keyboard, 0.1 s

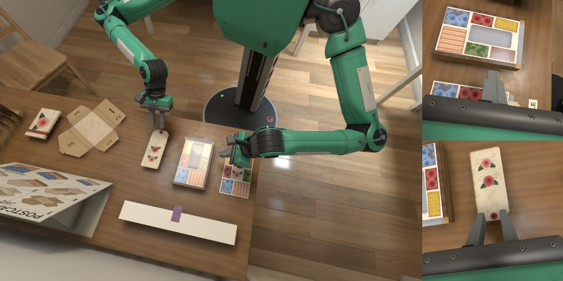R -210 699 385, -10 86 -49, -98 0 20, 25. L 40 698 260, -61 78 13, 20 0 98, 0. Base. Camera 781, 0 91 41, 100 0 0

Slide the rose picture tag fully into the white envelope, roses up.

R> f2 s1
